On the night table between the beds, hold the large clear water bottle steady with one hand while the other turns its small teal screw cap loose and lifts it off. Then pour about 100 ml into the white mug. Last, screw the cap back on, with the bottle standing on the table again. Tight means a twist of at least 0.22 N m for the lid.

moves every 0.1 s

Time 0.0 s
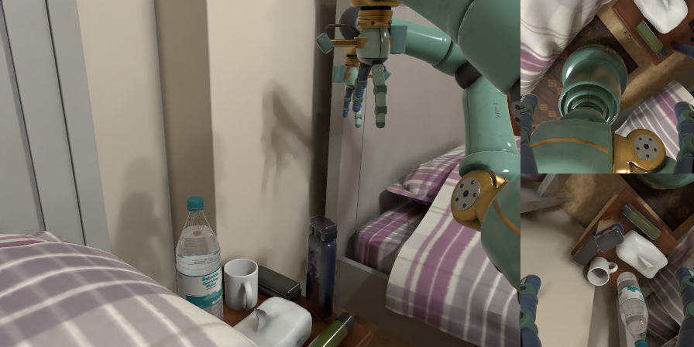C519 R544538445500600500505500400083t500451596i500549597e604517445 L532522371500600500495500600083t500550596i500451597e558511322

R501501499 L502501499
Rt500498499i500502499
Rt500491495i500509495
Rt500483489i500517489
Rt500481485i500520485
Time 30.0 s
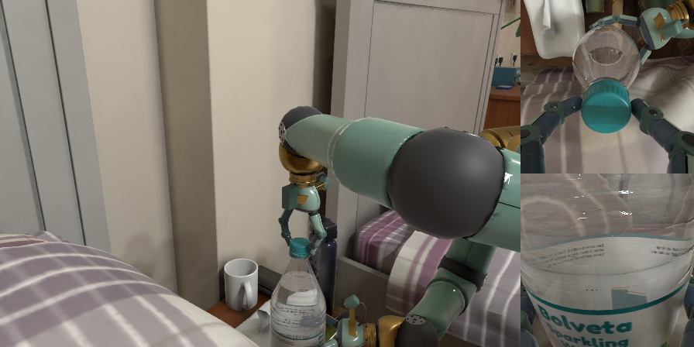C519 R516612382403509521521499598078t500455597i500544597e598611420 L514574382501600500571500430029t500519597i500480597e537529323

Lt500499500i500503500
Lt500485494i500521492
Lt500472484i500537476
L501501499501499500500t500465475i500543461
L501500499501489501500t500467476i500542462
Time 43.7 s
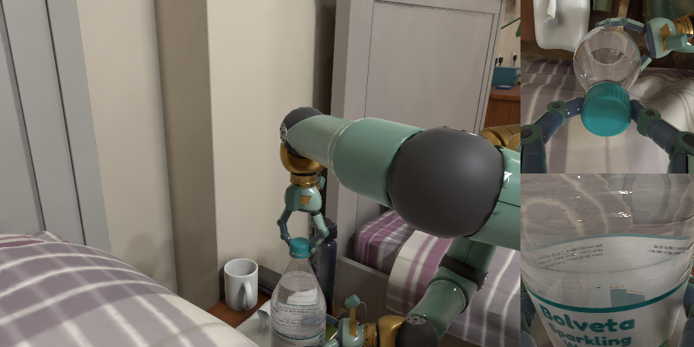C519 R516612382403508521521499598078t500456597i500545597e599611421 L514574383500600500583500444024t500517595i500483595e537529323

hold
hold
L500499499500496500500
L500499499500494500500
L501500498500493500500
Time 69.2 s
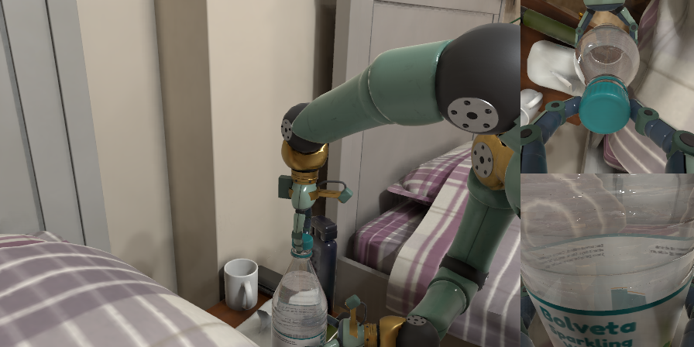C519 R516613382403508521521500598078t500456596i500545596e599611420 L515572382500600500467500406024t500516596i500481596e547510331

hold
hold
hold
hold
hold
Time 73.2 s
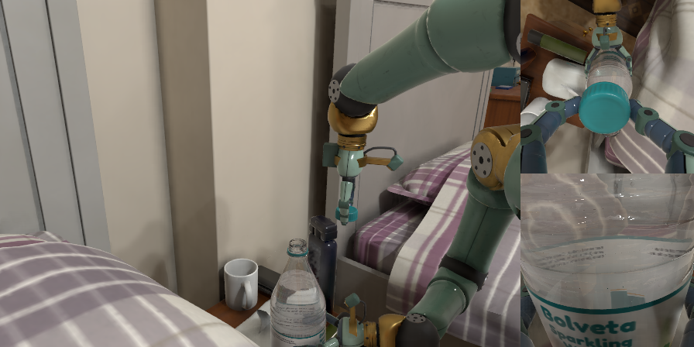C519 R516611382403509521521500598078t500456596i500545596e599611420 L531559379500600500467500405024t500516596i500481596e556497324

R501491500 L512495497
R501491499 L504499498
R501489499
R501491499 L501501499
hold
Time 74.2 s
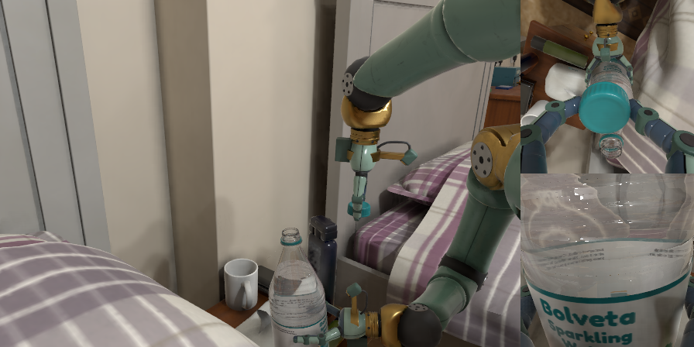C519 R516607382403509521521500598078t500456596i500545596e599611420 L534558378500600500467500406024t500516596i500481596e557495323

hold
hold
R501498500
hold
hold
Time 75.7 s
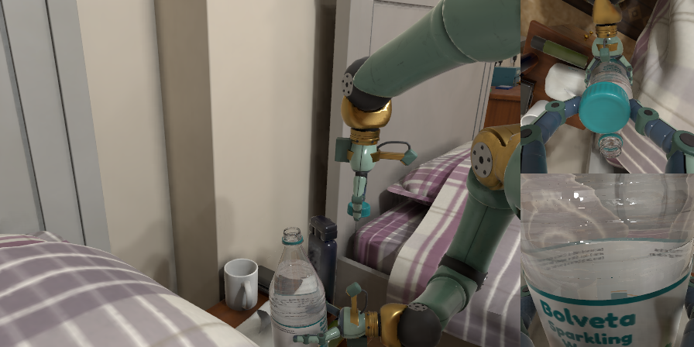C519 R516607382403509521521500598078t500456596i500545596e599611420 L534558378500600500467500406024t500516596i500481596e557495323

hold
hold
hold
hold
hold
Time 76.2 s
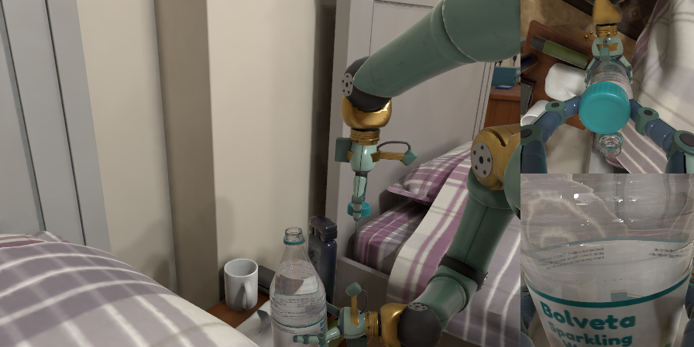C519 R516607382403509521521500598078t500456596i500545596e599611420 L534558378500600500467500406024t500516596i500481596e557495323

hold
hold
hold
hold
hold
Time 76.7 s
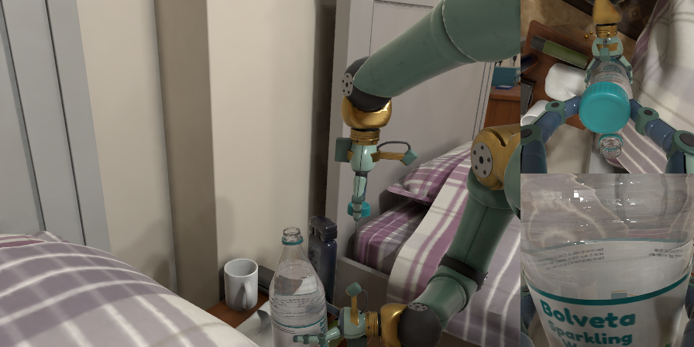C519 R516607382403509521521500598078t500456596i500545596e599611420 L534558378500600500467500406024t500516596i500481596e557495323

hold
hold
hold
hold
hold
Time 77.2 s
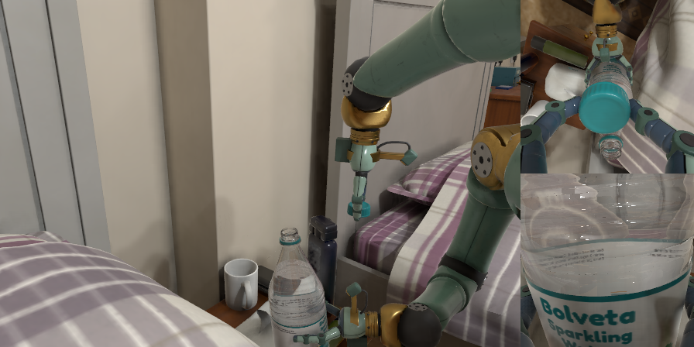C519 R516607382403509521521500598078t500456596i500545596e599611420 L534558378500600500467500406024t500516596i500481596e557495323

hold
hold
hold
hold
hold
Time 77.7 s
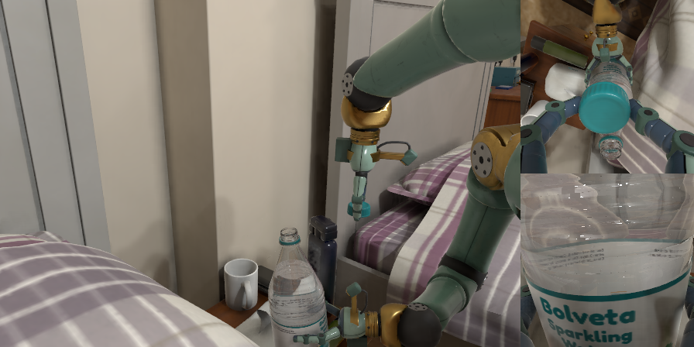C519 R516607382403509521521500598078t500456596i500545596e599611420 L534558378500600500467500406024t500516596i500481596e557495323

hold
hold
hold
hold
hold
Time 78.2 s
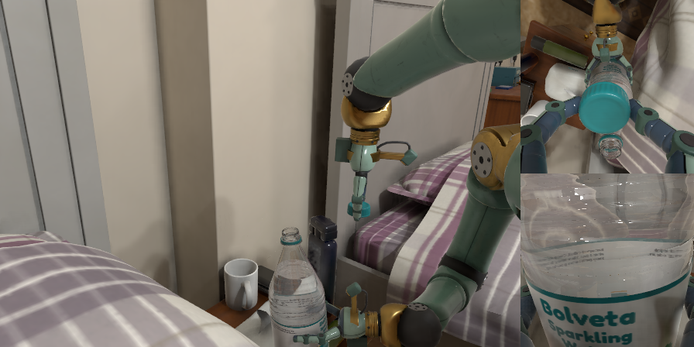C519 R516607382403509521521500598078t500456596i500545596e599611420 L534558378500600500467500406024t500516596i500481596e557495323

hold
hold
hold
hold
hold
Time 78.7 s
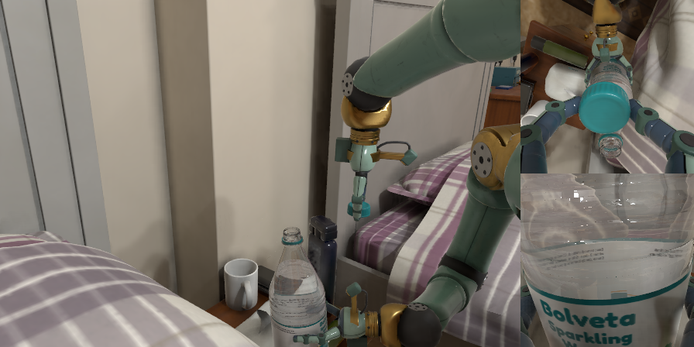C519 R516607382403509521521500598078t500456596i500545596e599611420 L534558378500600500467500406024t500516596i500481596e557495323

hold
hold
hold
hold
hold
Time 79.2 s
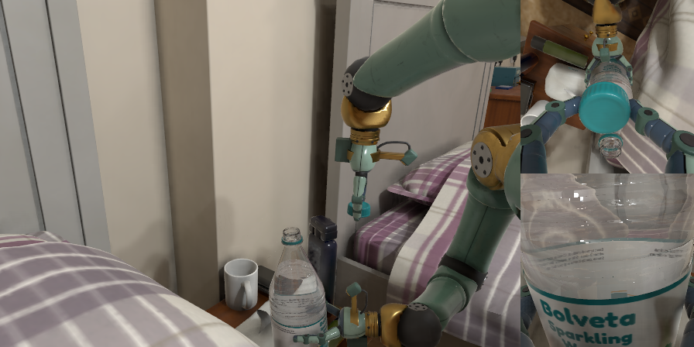C519 R516607382403509521521500598078t500456596i500545596e599611420 L534558378500600500467500406024t500516596i500481596e557495323

hold
hold
hold
hold
hold
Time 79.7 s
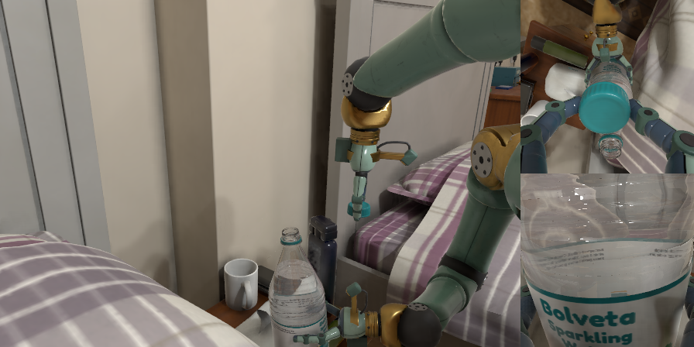C519 R516607382403509521521500598078t500456596i500545596e599611420 L534558378500600500467500406024t500516596i500481596e557495323

hold
hold
hold
hold
hold
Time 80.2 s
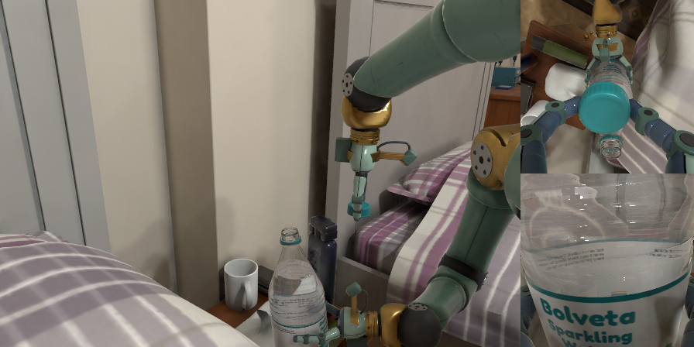C519 R516607382403509521521500598078t500456596i500545596e599611420 L534558378500600500467500406024t500516596i500481596e557495323

hold
hold
hold
hold
hold
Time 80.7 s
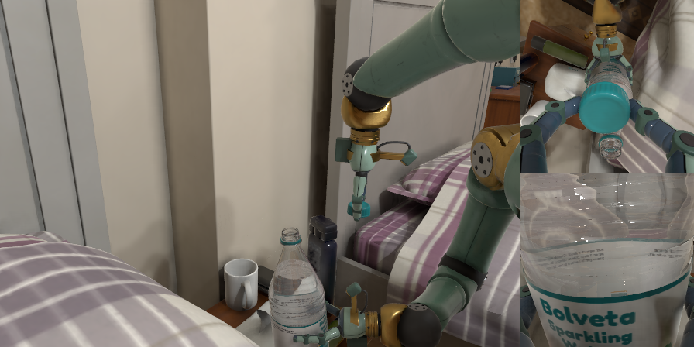C519 R516607382403509521521500598078t500456596i500545596e599611420 L534558378500600500467500406024t500516596i500481596e557495323

hold
hold
hold
hold
hold
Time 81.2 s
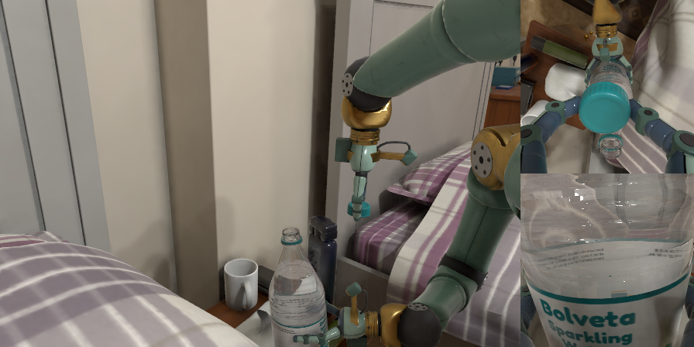C519 R516607382403509521521500598078t500456596i500545596e599611420 L534558378500600500467500406024t500516596i500481596e557495323

hold
hold
hold
hold
hold
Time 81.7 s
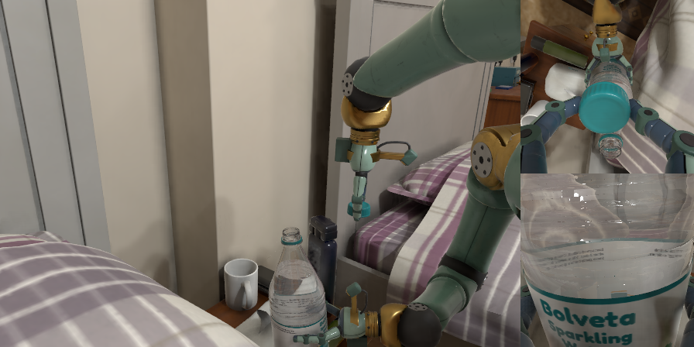C519 R516607382403509521521500598078t500456596i500545596e599611420 L534558378500600500467500406024t500516596i500481596e557495323

hold
hold
hold
hold
hold
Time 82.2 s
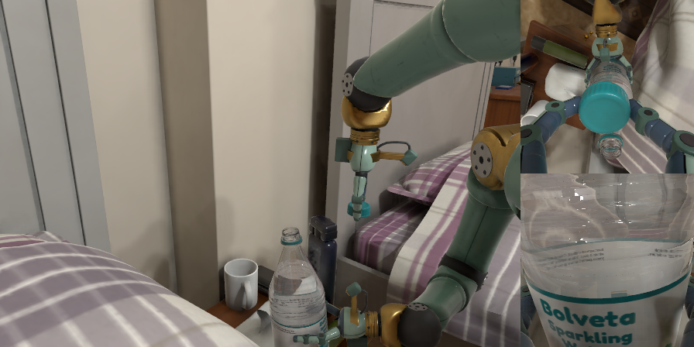C519 R516607382403509521521500598078t500456596i500545596e599611420 L534558378500600500467500406024t500516596i500481596e557495323

hold
hold
hold
hold
L500498503502498500500
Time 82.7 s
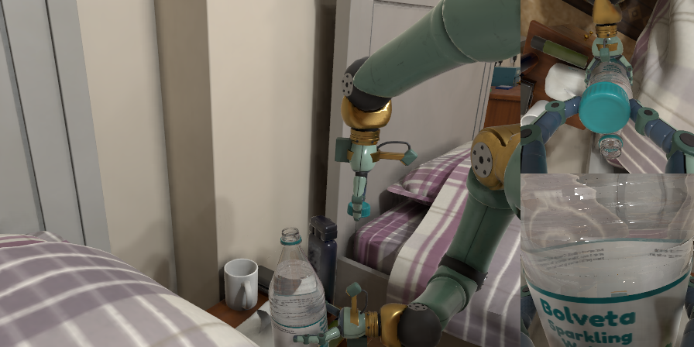C519 R516607382403509521521500598078t500456596i500545596e599611420 L534557379500600501468500405024t500516596i500481596e557495323

R501498499 L499494508504494500500
R501493499 L499491513506491499500
R501487499 L498488516508489499500
R501481499 L497487518509488499500
R501476499 L496488518509488499500
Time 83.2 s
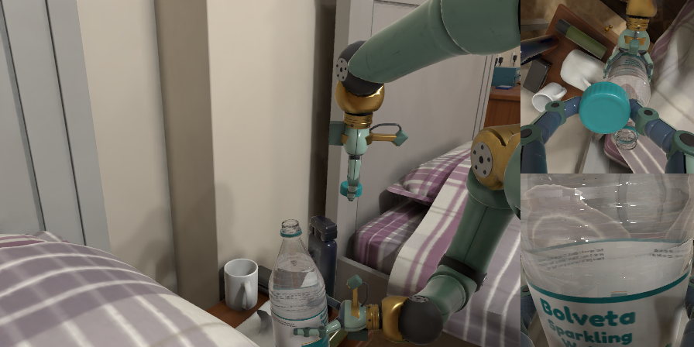C519 R516602382403509521521500598078t500456596i500545596e598611420 L532552386500599512484512402024t500516596i500481596e558495325

R501473500 L496490518509488499500
R500472500 L495492518509487499500
R498471500 L494494517509487499500
R495471501500502500500 L493495517509488499500
R487474506500504500500 L492498517509488499500
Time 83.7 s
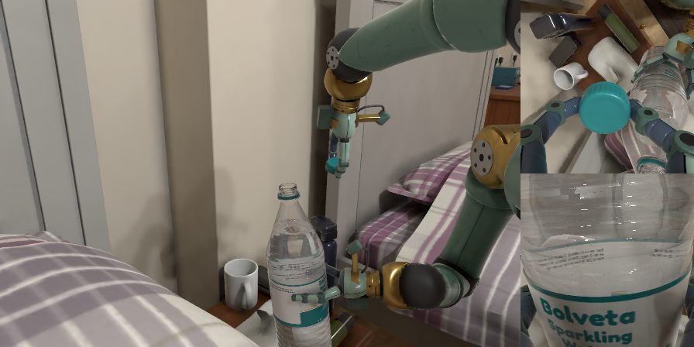C519 R515588383403509523523500597078t500456596i500545596e593611417 L528547397498596529508529405024t500516596i500481596e557496329

R480479510500505500500 L491500517509488499500
R475485512500507501500 L490502517509489499500
R472490513500508501500 L490503517508489499500
R470494515501508500500e472494497 L490504516508488499500
R470496516501508500500e473493498 L490504515508489499500
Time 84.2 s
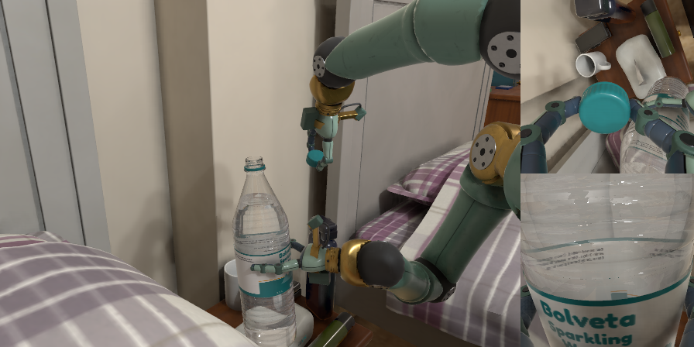C519 R500581390407509535535500594078t500456596i500545596e579610413 L521548407492590543530543415024t500516596i500481596e556500334

R471497518500508501500e476493497 L492503512507491499500
R473497519500508501500e478492498 L495502508505494500500
R474498521500509500500e479491499
R475498523500509500500e479490500 L501501500501499500500
R477498525500508500500
